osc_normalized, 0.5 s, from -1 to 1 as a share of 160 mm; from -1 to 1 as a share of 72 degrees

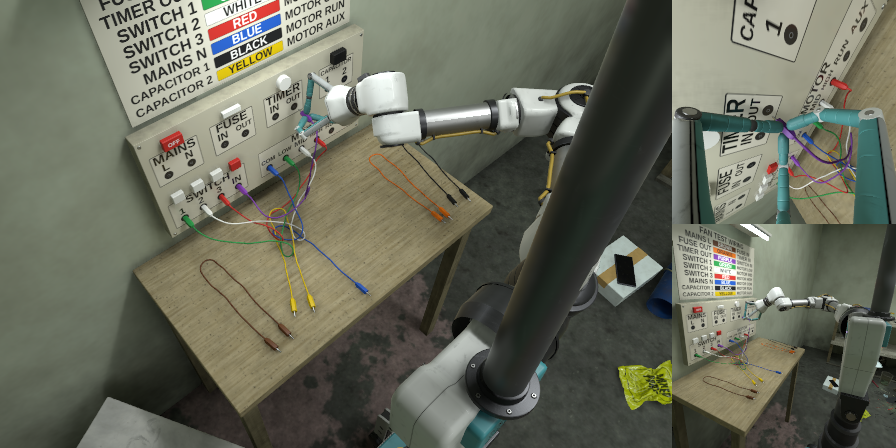R 717 -258 239, 76 13 -63, -64 19 -74, 8, tips 0 -8 166, 10 5 167, -11 6 167. Base. Camera -17 295 1036, 44 -41 -80, -66 -75 1

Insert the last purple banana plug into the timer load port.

[0.093, 0.010, -0.015, 0.000, 0.000, 0.000, 1.00, 0.000, 0.000, 0.000, 0.000, 0.000, 0.000, 0.000, 0.000, 0.000, 0.000, 0.000, 0.000]
